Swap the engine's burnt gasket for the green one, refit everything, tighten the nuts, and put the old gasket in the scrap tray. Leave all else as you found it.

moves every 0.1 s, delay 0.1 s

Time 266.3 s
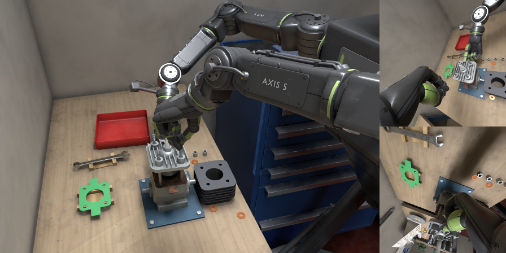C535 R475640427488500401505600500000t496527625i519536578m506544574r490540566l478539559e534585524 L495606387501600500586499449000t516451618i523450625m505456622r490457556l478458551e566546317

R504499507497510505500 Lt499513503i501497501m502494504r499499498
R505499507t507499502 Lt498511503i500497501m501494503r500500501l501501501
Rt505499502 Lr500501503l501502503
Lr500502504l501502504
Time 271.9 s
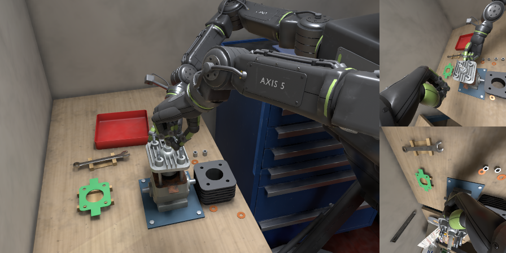C535 R471634428463491408493600493000t481543615i520535579m506544574r490540566l478539559e538582527 L495606388501600500586499449000t515456619i525451625m504452624r490457555l478458550e566546317

R505497507499505512500 Lt500499500i499502499m500501499r500502504l501502503
R506496507498505512500t500498501 Lt503481493i497508496m499510494l501501503
R506497507 Lt505468484i495516491m499516489
Lt504471485m500514491r499499498l500499499
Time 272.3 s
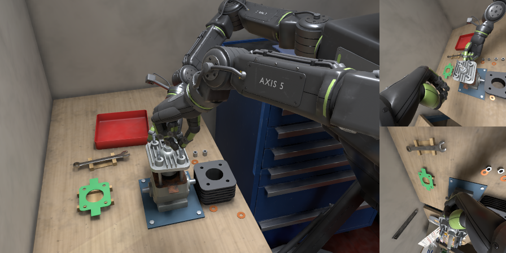C535 R471633428464488408488599492000t481545614i520535579m506544574r490540566l478539559e539582527 L495606388501600500586499449000t515459620i524452625m504452624r490458558l478459553e566546317

Lt503484492i497511495m501506496l500499498
Lt501492496i501509497m499503499
R506498507499505509500t499498500 Lt499500499i502505499m498499501r500499498l500499498
R506497507499505510500t500498501 Lt497509502i499499501m498495503r500499498l500499498
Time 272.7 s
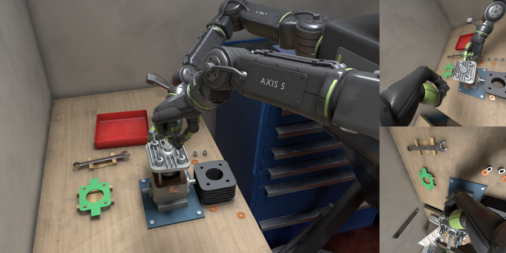C535 R471633428464488408488599492000t481545614i520536579m506545574r490540566l478539559e539583528 L495606388501600500586499449000t517453619i525451625m507455622r490458557l478458551e566546317

R506496507498505512500 Lt498510503i500498501l500500499
R506496506497505513500e506507502 Lr500500502l501501502
R506496506497504513500e507509503 Lr500501503l501502503
R506496506499505512500t499498500e504507502 Lt501489496i497507497m500505497r500502504l501501504
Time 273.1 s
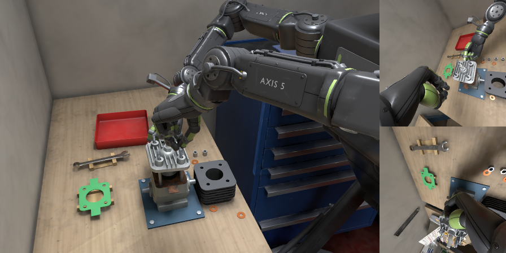C535 R471633428464485408484598490000t481546614i520536579m506545574r490540566l478539559e539584528 L495606388501600500586499449000t515462621i525449626m505451625r490457555l478458550e566546317

Rt500499500 Lt503474488i495515493m499513492r500501502l501501502
Lt505466482i494518490m499517489r500499500l501500500
Lt504476488i495511494m498512492r500499497l500499498
Lt502485493i496505498m496507496l500499498
